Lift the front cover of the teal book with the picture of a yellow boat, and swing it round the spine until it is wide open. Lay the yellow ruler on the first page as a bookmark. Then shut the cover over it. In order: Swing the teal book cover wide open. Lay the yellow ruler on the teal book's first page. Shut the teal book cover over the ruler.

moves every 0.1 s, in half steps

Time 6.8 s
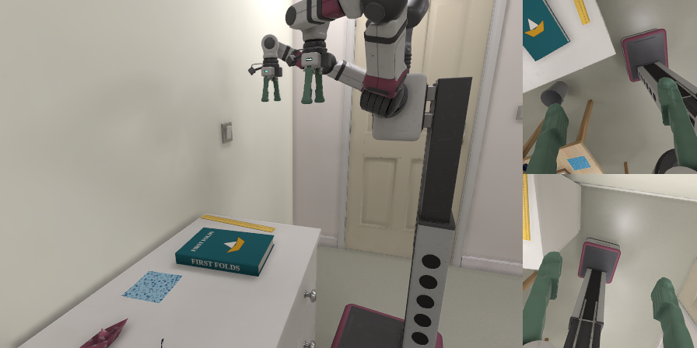C515 R512506553500600500549500587100e569470557 L540507460500600500549500587100e564456406

hold
L502500501501500498500
L506504509506500494500
L514508518511500486500
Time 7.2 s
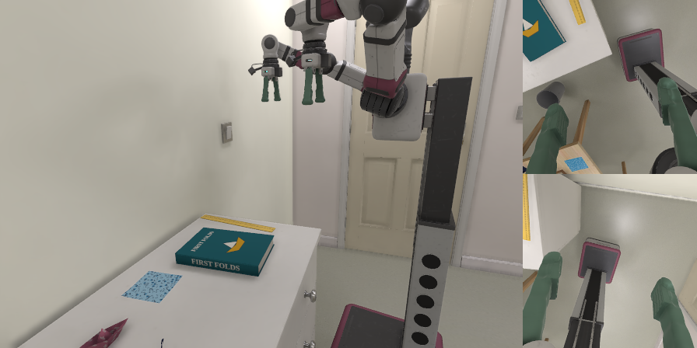C515 R512506553500600500549500587100e569470557 L541508462503600503549496587100e563457406

L523508531519500477500
L532508543527498467500
L539504555534494457500
L542492561542490448500
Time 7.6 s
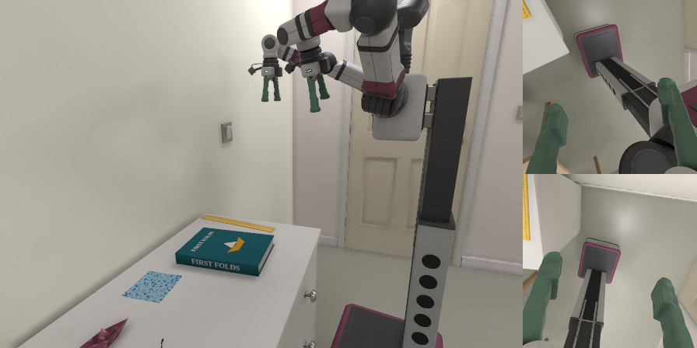C515 R512506552500600500549500587100e570470557 L548509472530592525540464584100e558462404

L537476565548484438500
L527460566552478431500
L507444561555470423500
L480434551554462416500
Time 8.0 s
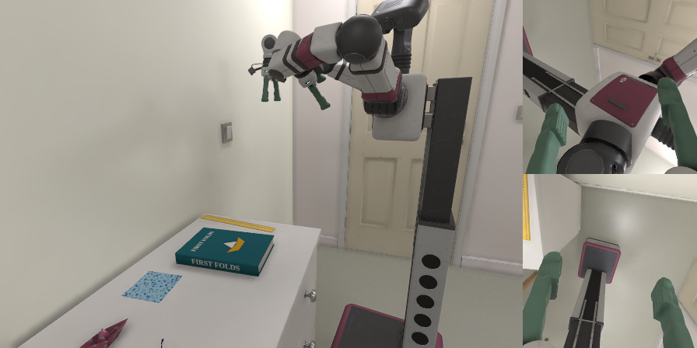C515 R512506553500600500549500587100e570470557 L553501484559556558502427568100e550476400

L445432536551454410500
L410440517548448403500
L375460493545442396500e516604467
L350494468540438393500e531604470
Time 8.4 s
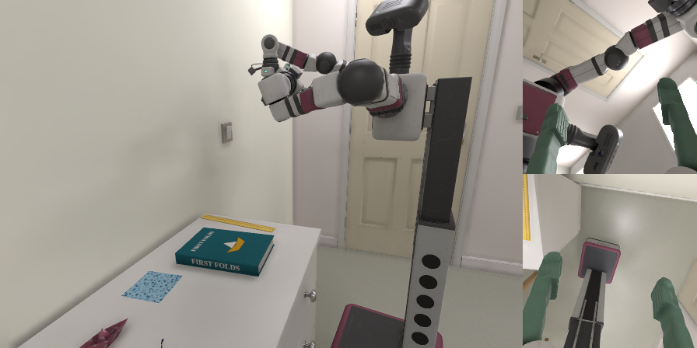C515 R512506553500600500549500587100e570470557 L530488487538478590420443519100e550497393

L338538442535438390500e547600470
L342584416531440390500e560592471
L362626400528444390500e573582477
L393660391528448390500
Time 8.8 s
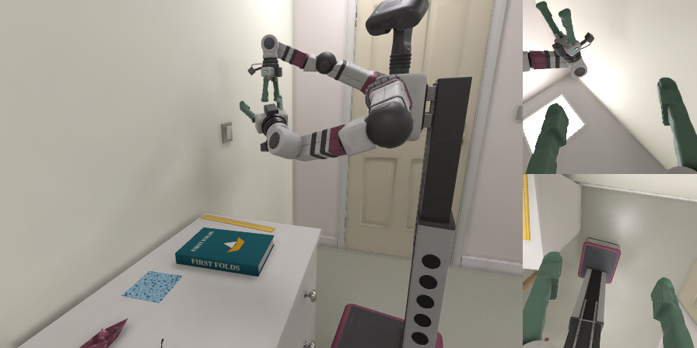C515 R512506552500600500549500587100e570470557 L498509467466454582406523474100e563517387

L432682390526454394500
L472690393525460400500
L506684403526464408500
L535670418526468417500
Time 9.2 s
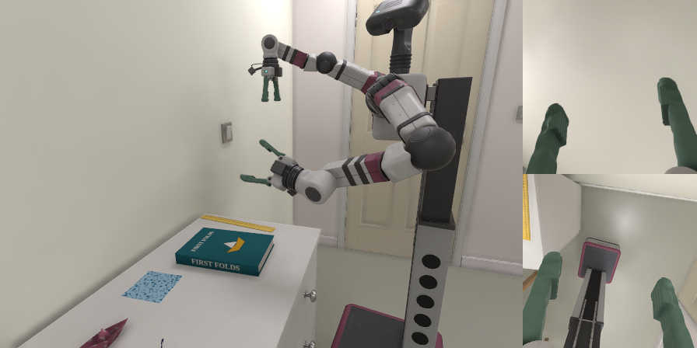C515 R512506552500600500549500587100e570470557 L494550445420483558457583465100e584529386

L553650434524472428500
L561626448524476439500
L559600461522482450500
L552576473517486461500
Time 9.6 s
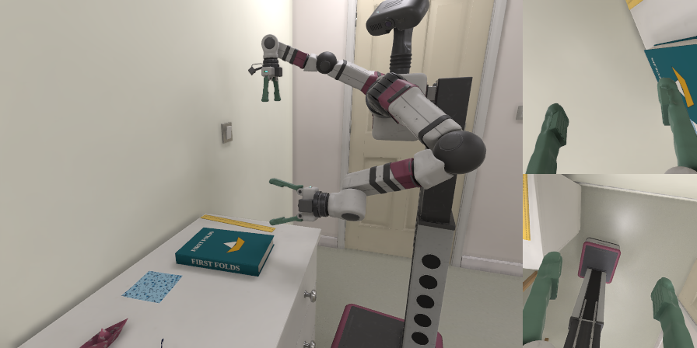C515 R513506552500600500549500587100e570470557 L507575434410511543501598479100e599532387

L541552483512490472500
L527530491509494482500
L509512496
hold
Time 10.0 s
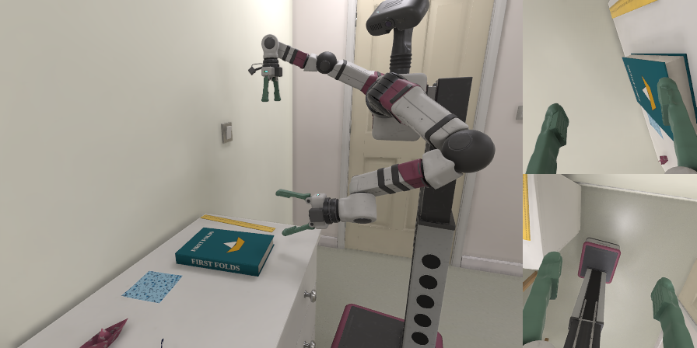C515 R513506552500600500549500587100e570470557 L512581433410518540513598485100e604531388

L500500500
L500500500
L500500500500500500460
L501506503499500497460
L500514504500500496460
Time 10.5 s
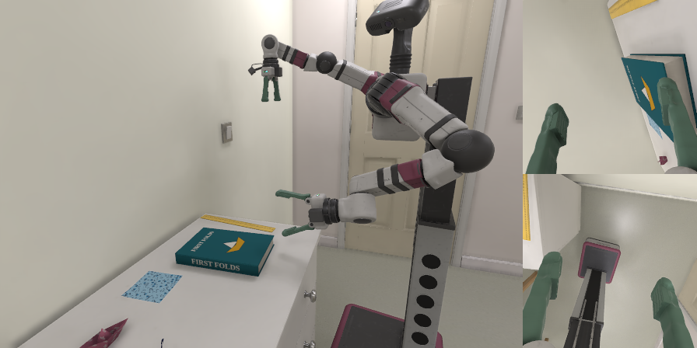C515 R512506552500600500549500587100e570469556 L512581433410518540513598484100e604531388

L499520506501502494500
L499524506500502493500
L500526507501500491460
L500526507501500491460
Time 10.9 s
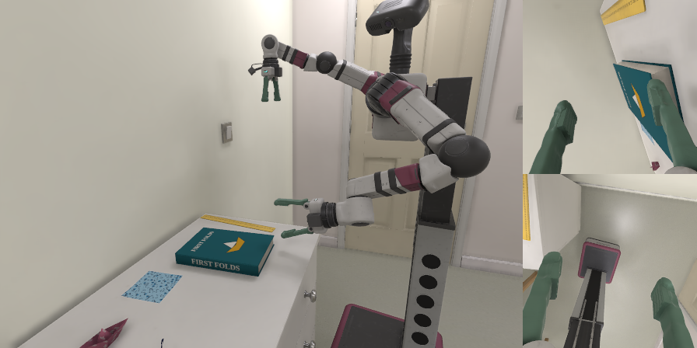C515 R512506552500600500549500587100e570469556 L512587434412523540519597485077e603535389

L500524507500502493460
L500524507500502493462
L500526507503502492500
L500526507503502492500
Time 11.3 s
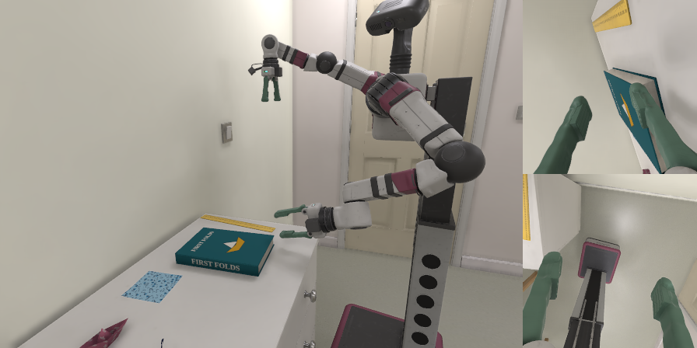C515 R512506552500600500549500587100e570469556 L512593436413528542524596486041e603538391

L500524507501500491500
L499522506500500493500
L500514504
hold
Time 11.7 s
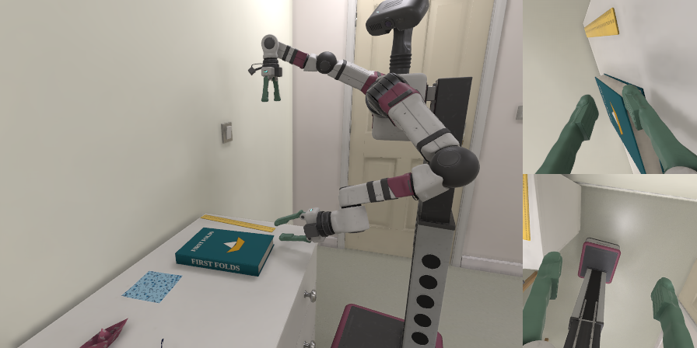C515 R512506552500600500549500587100e570469556 L511597437415531542528595486030e602541392

L501500498501500498500
hold
hold
L493502500
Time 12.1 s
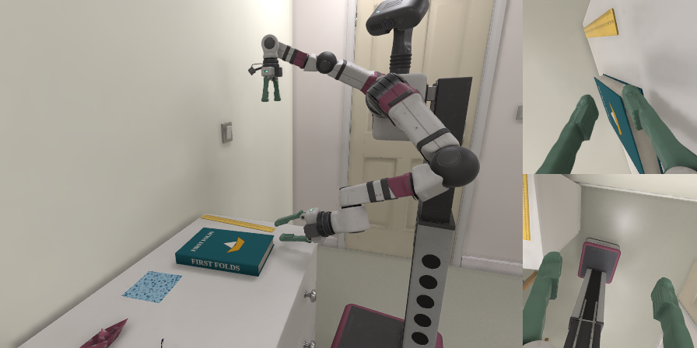C515 R512506552500600500549500587100e570469556 L511597437415532542528595486030e601540392

L484504499
L481504500
L481506500
L481506500
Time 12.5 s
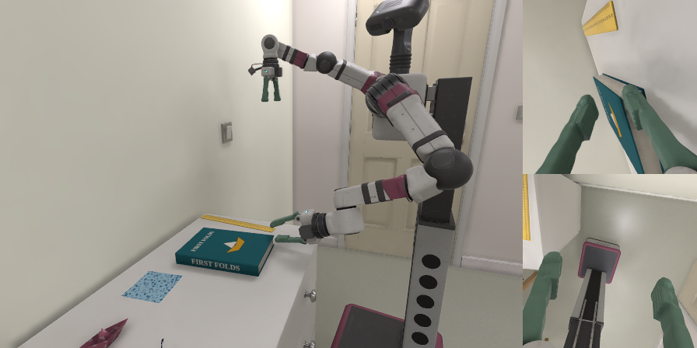C515 R512506552500600500549500587100e570469556 L508598437415532542528595486030e598542392

L484502499
L490494496503500499500
L495486497507496500500
L498480499512494500500
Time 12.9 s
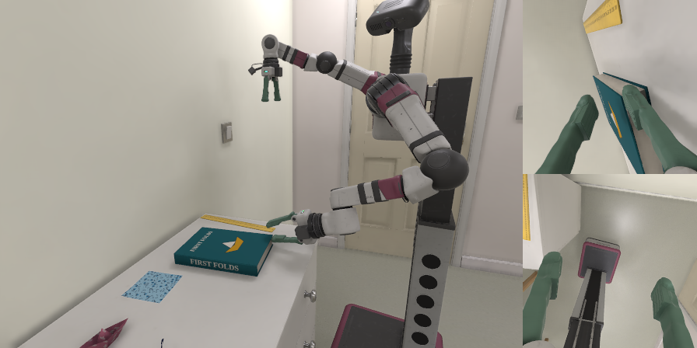C515 R513506552500600500549500587100e570469556 L505597437415531542529595489030e596542392

L499476497517492499500
L499468494523488498500
L498460492529486499500
L495450485536482499500
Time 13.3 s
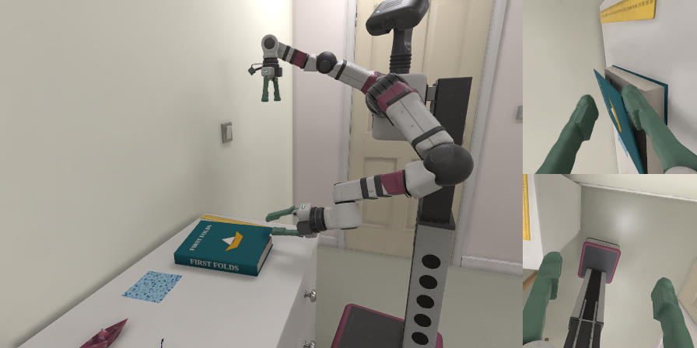C515 R512506552500600500549500587100e570469556 L505590435412525540530595508030e597538390

L495442478544480497496
L492442471549480497500
L491444466552480497492
L489446460552482497500
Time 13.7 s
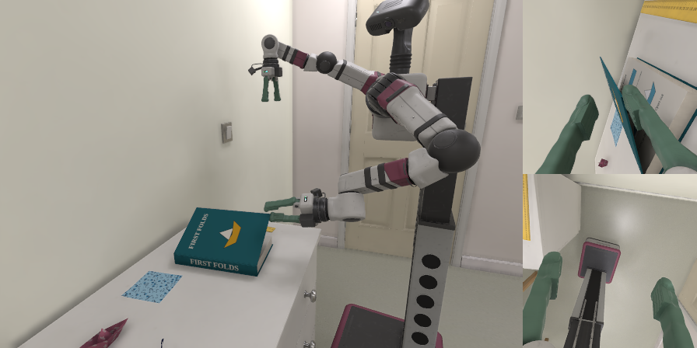C515 R512506552500600500549500587100e570469556 L504579430407516534530586540030e596529386

L487448457550484498488
L483454452550484498500
L479460447552486497496
L475466442553488498500
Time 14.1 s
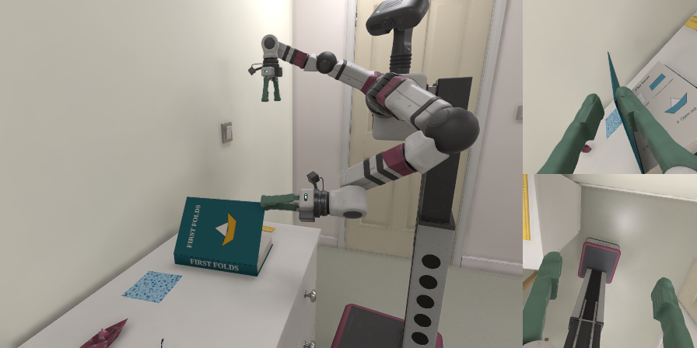C515 R512506552500600500549500587100e570469556 L500567418404506527525559577014e590519382

L471472437553490498500
L470478434553496495500
L469486432554500493500
L474498432554500489500
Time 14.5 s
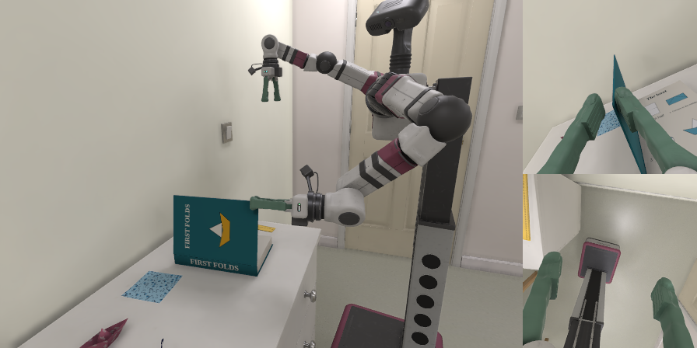C515 R512506553500600500549500587100e570469556 L494563406403500525524528593014e586515382

L477506434552500485500
L478516432551500482500
L479526431550500480504
L482534435548496476500
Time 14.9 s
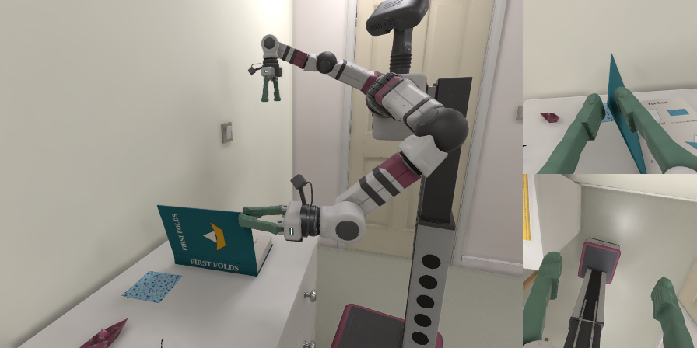C515 R512506553500600500549500587100e570469556 L488565389404503526526483595014e586522383

L484540438546494472508
L483546445543490468500
L482550449540486466516
L483552456538484465500
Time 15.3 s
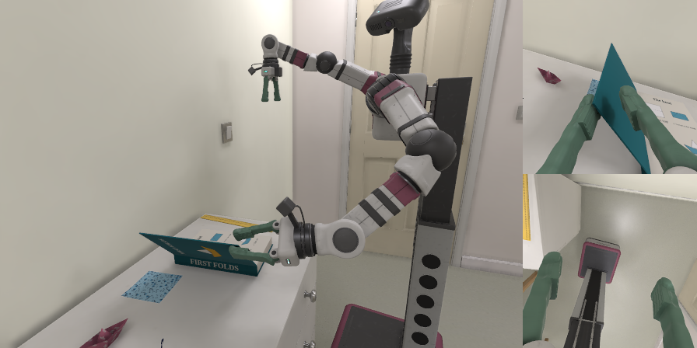C515 R512506552500600500549500587100e570469556 L485574378404515524514452587024e584532387

L483556463535482463500
L485560472533482462500
L488560478531480461500
L491554485525482464500
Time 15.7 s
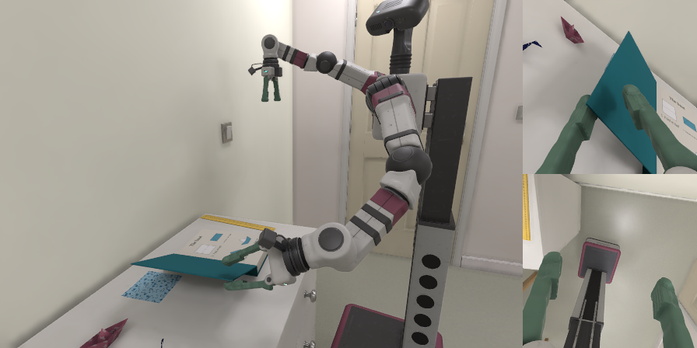C515 R512506552500600500549500587100e570469556 L481588370410539517483430569031e576540392

L492546490520484468500
L496538495517486473500
L498530499514488478504
L496520502511492483500
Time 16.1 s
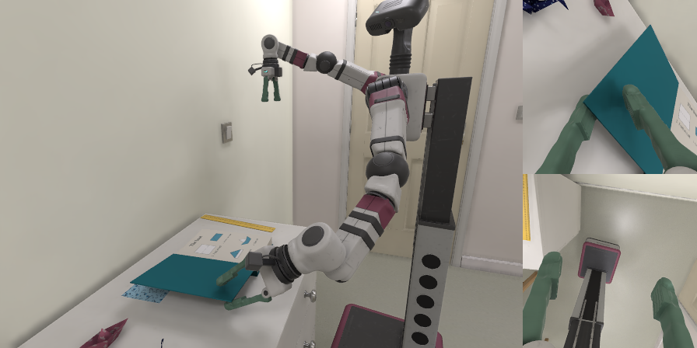C515 R512506552500600500549500587100e570469556 L480597368418555514461427556031e568543397

L496514502507494488500
L499512502504496493500
L502512501501498494500
L500508500
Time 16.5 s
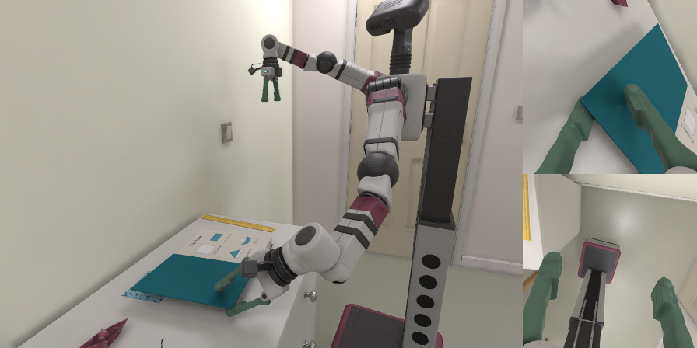C515 R512506552500600500549500587100e570469556 L479600369421560513454428552035e564544399

hold
hold
hold
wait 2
L515496498
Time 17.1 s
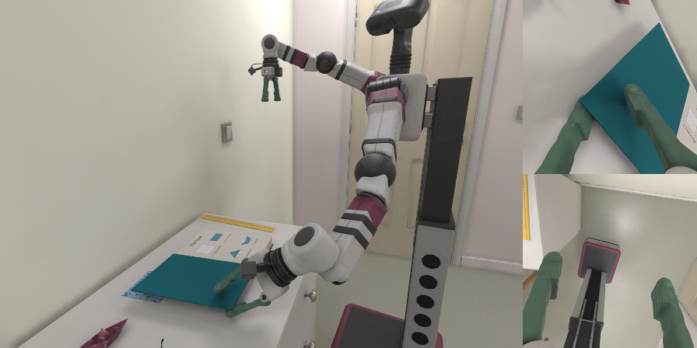C515 R512506552500600500549500587100e570469556 L479601369421560513454428552035e563545399

L529494495502500501500
L536488492501500503500
L533476492
L522462495
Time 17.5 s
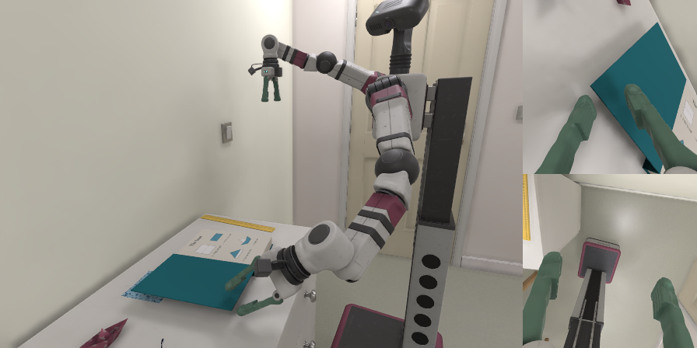C515 R512506552500600500549500587100e570469556 L485598367421560513454428552035e574540393

L507452500501502498500
L499464509499510494500
L496482518496520491500
L494490525494532482500
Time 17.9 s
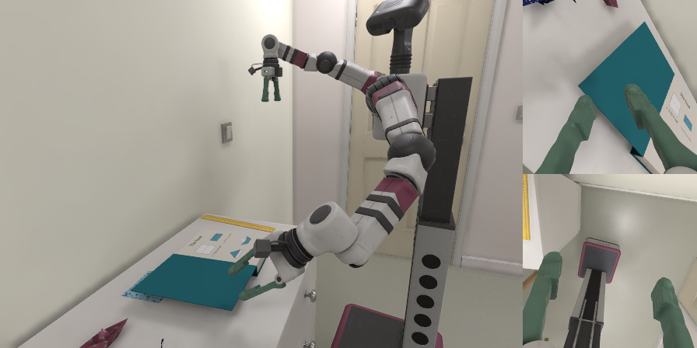C515 R513506552500600500549500587100e570469556 L487590368423562517455430555035e575532388

L494490532493540477500
L495492542494544475500
L495490553494546475509
L493488568493546474500
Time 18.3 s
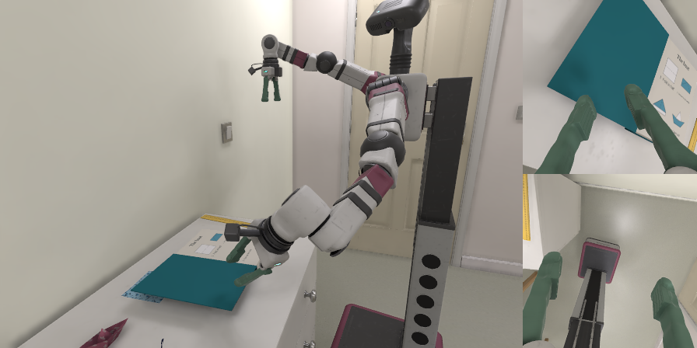C515 R512506552500600500549500587100e570469556 L485588378446576536465441573035e561531393

L490488584493544474500
L489488594495542478500
L487488600497540479500
L487490600495536481500
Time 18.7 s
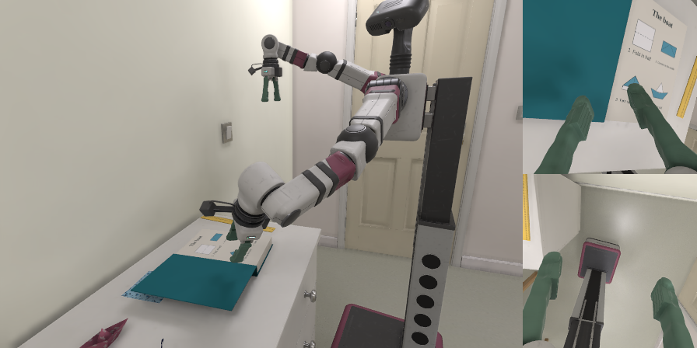C515 R512506552500600500549500587100e570469556 L482586397473585545481449584044e550528398

L486494602492534483500
L488498603491534485500
R502500501 L487500600490534486500
L488504599489532488500
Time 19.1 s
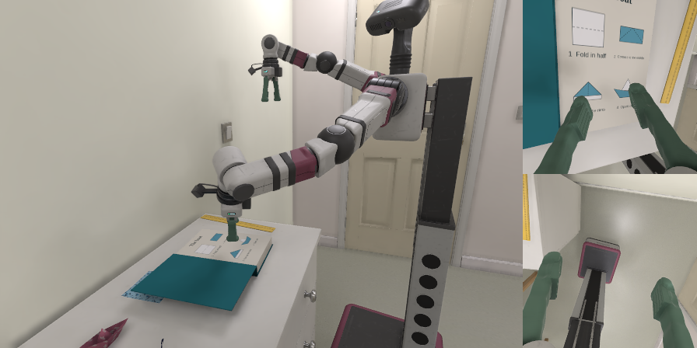C515 R512506552500600500549500587100e570469556 L479586419495590543498457590044e540529406

L486508598487530490500
L486512598484528492500
L488514596483528494500
L489518594482526496500
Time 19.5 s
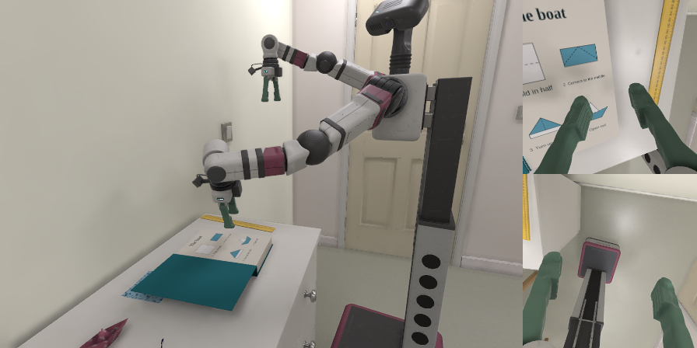C515 R512506552500600500549500587100e570469556 L476588441510594532516467593044e530533420

L490522595479524496500
L496524594473526498500
L500524592471526498500
L502524584472524499500
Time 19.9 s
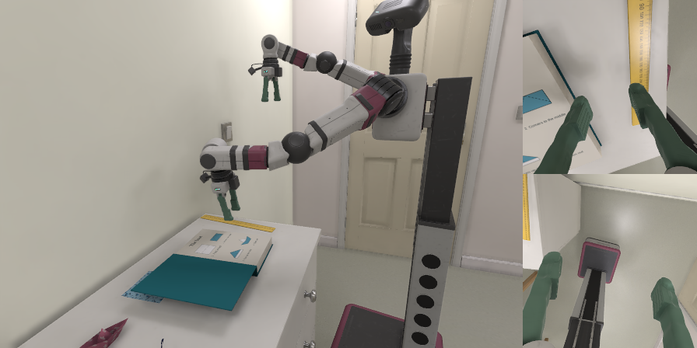C515 R512506552500600500549500587100e570469556 L475594462516598510534485593044e523536439

L506522574474520500500
L506516555480516502500
L504510535487512502500
L502506515493506500500
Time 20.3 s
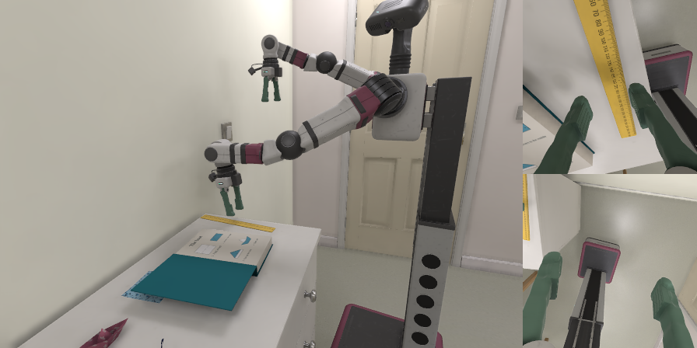C515 R512506553500600500549500587100e570469556 L476597475516598493546499589044e521536454

hold
hold
hold
L500512500
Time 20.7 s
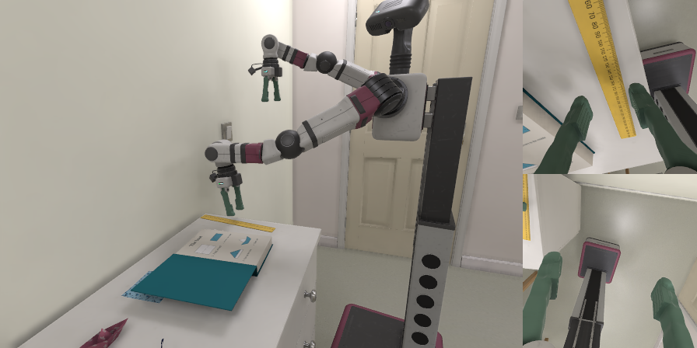C515 R512506552500600500549500587100e570469556 L476598475516598492546500589044e521536455

L502524501502498501500
L503532502
L502536501
L500532500
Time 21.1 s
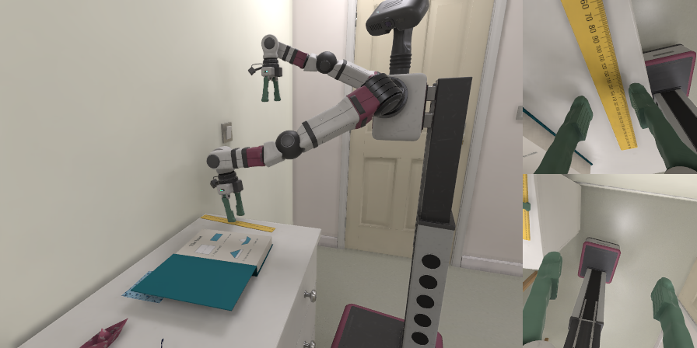C515 R512506552500600500549500587100e570469556 L476604476516598493545499589044e521537457

L500522500
L502516501
L502514501
L500510500
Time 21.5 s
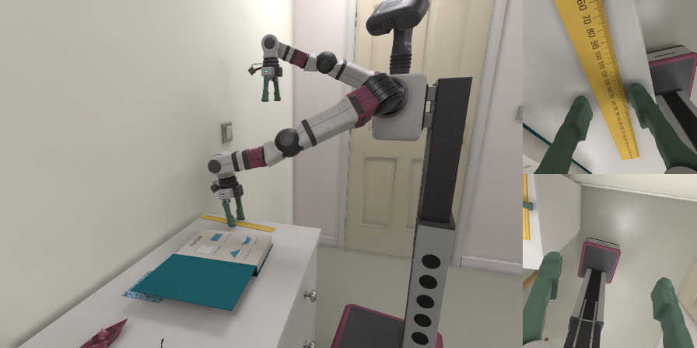C515 R513506552500600500549500587100e570469556 L476608476515599492545500589044e521535459

L500510500500500500478
hold
hold
L500512500
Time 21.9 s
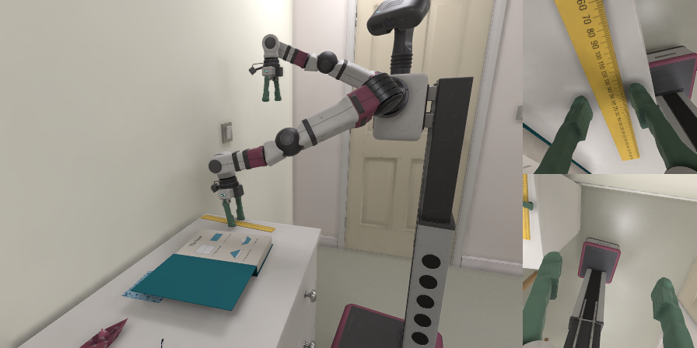C515 R513506552500600500549500587100e570469556 L476608476515599492545500589043e521535459

hold
hold
hold
hold
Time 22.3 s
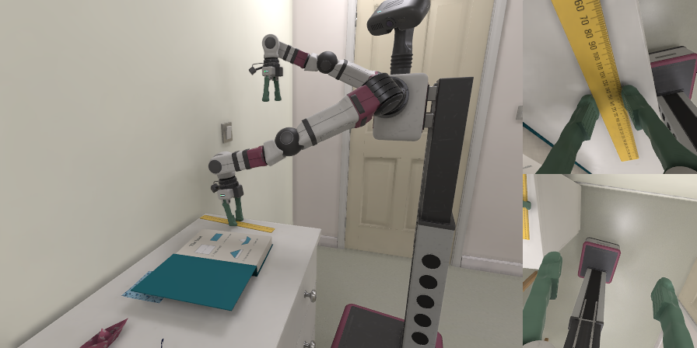C515 R513506552500600500549500587100e570469556 L476608475515599492545500589028e521535459

L502510501499500497492
hold
hold
L502510501501500498504
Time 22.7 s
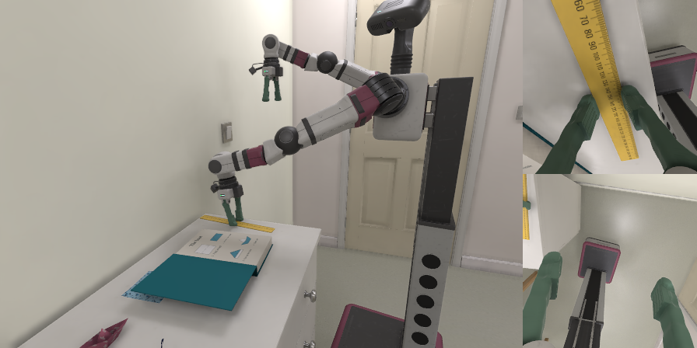C515 R513506552500600500549500587100e570469556 L476608475515599492545500589027e520534459

hold
hold
L501496503
L502480501
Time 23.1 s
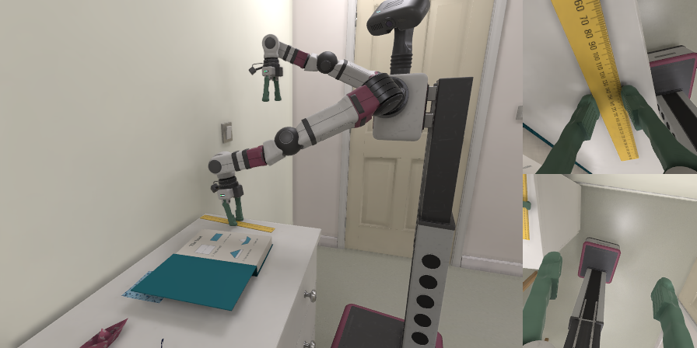C515 R513506552500600500549500587100e570470557 L476608476516598493545500589027e521535459

L499462497
L501452491
L498444477500498500500
L495442459500496500500
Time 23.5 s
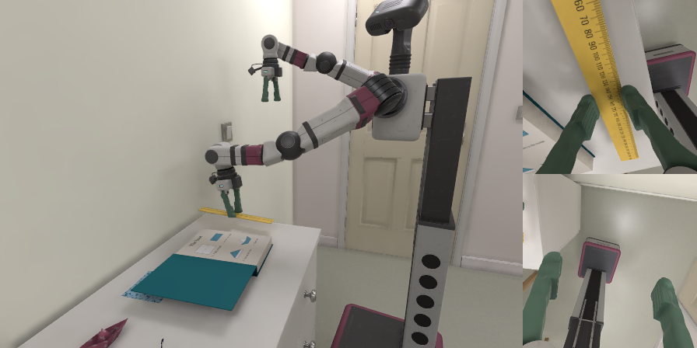C515 R513506553500600500549500587100e570470557 L476598474515599493545500589027e522537453

L494454437501494498500
L496474422499492497500
L500490413498490499500
L501498411499490502500
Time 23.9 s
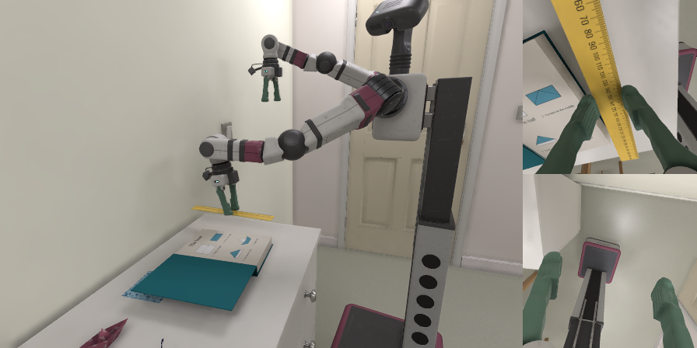C515 R512506552500600500549500587100e570470556 L475591457517598493539500592027e522535441

L501500411500490500500
L500500413500490500500
L498506416499492502500
L496512427499492502500
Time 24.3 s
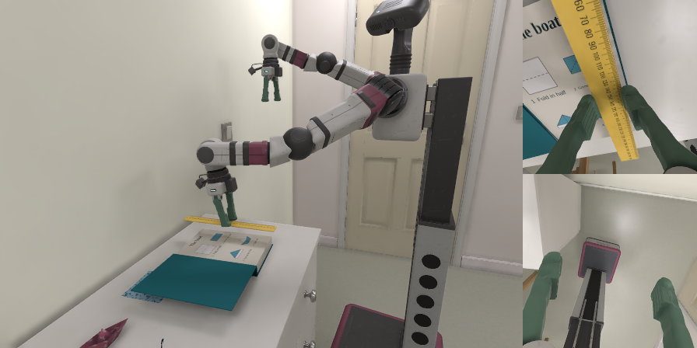C515 R513506552500600500549500587100e570470557 L475591440517598495533499594027e524532431

L497514444498494499500
L499512464498496499500
L501508484
L499502497
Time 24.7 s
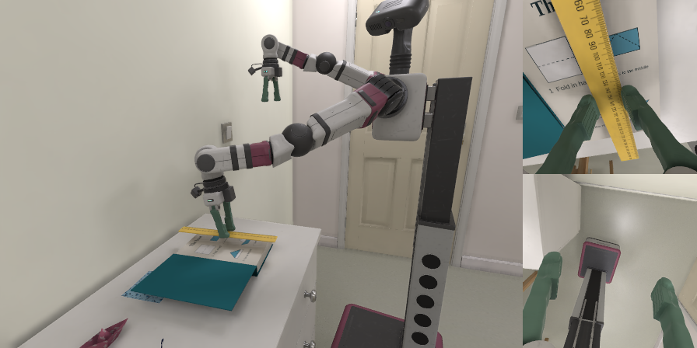C515 R512506552500600500549500587100e569470557 L474594429517598495529499596027e524529429

hold
hold
L497508501
L494518501
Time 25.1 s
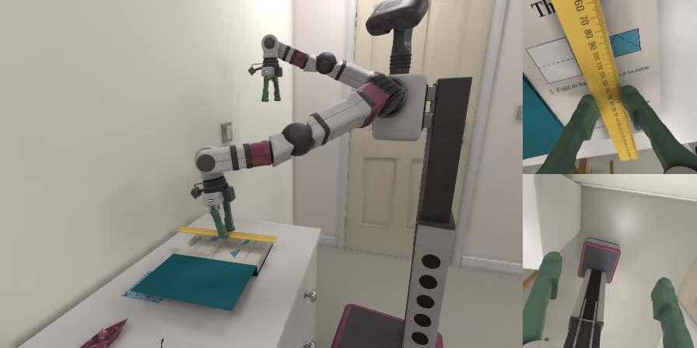C515 R513506553500600500549500587100e570470557 L474595429517598495529500596027e523529430

L494522501499500502500
L496522502
L500520500
L502514501500502500514
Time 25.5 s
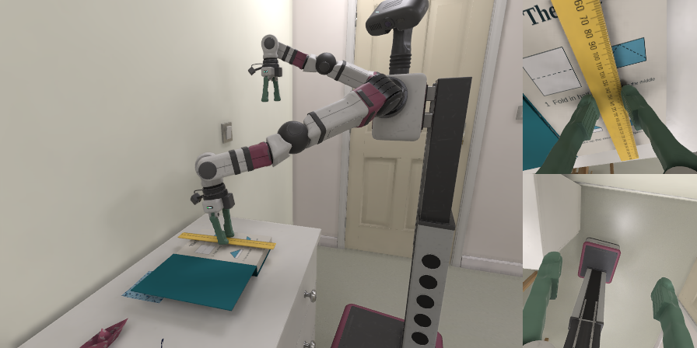C515 R512506553500600500549500587100e569470557 L473600429517598495529500596027e522528434

L502506501
hold
hold
hold
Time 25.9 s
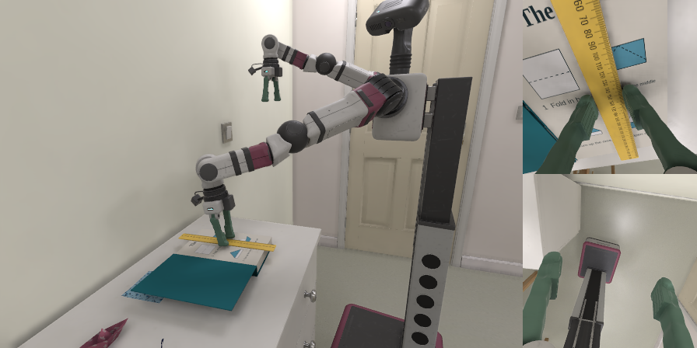C515 R513506553500600500549500587100e569471557 L474600430517598495530500595034e521528434

hold
L499502497
hold
hold
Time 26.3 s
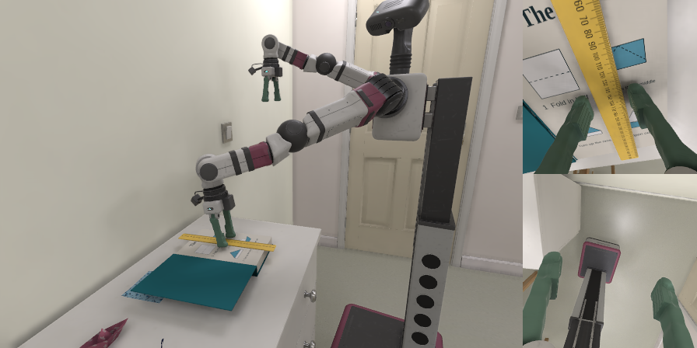C515 R513506553500600500549500587100e569471557 L473600430517598495530500595041e521527434

L501488498500500500503
L500476496502498501500
L502476485507492504500
L506478471513486506500
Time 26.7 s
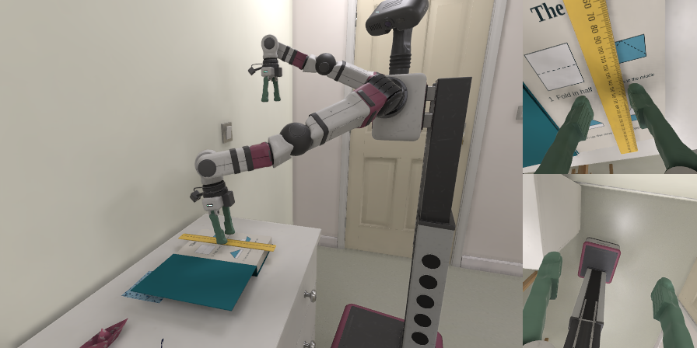C515 R512506552500600500549500587100e569471557 L473597428515599497527499596042e524529429

L511478452521478511500
L513478437527472514500
L513478426529468518500
L515478420531466519490
